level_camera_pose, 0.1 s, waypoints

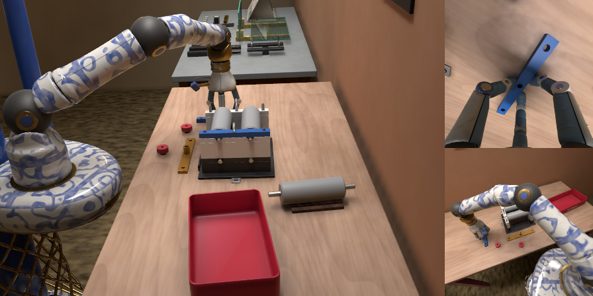R -31 611 1455, 1 100 -7, 7 7 100, 27, tips 0 -13 148, 19 16 147, -19 17 147. Base. Camera 627, -3 44 90, 100 6 0
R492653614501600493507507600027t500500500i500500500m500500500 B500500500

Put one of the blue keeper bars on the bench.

R492653614501600493507507600013t500501500i500497500m500497500 B501500500
